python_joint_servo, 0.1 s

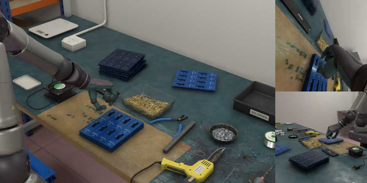R joints -54 22 -29 114 -59 36 72, 510 96 44, 4 -44 -90, 99 -8 8, 4, tips 17 33 106, 18 61 108, 7 44 74, -10 40 66, -21 39 59. Torso joints 474. Base. Camera -263 -746 821, 63 57 -53, 67 -74 -1
arm.servo_j([-0.944, 0.389, -0.514, 1.981, -1.031, 0.626, 1.257])
arm.gripper.move(0.004)
arm.move_thumb(0.017, 0.033, 0.106)
arm.move_index(0.018, 0.061, 0.108)
arm.move_middle(0.007, 0.044, 0.074)
arm.move_ring(-0.010, 0.040, 0.066)
arm.move_little(-0.021, 0.039, 0.059)
torso.move(0.474)
base.move(0.000, 0.000, 0.000)

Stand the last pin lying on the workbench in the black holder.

arm.servo_j([-0.879, 0.340, -0.449, 1.913, -0.912, 0.606, 1.074])
arm.gripper.move(0.005)
arm.move_index(0.018, 0.062, 0.108)
arm.move_middle(0.007, 0.044, 0.073)
arm.move_little(-0.021, 0.039, 0.058)
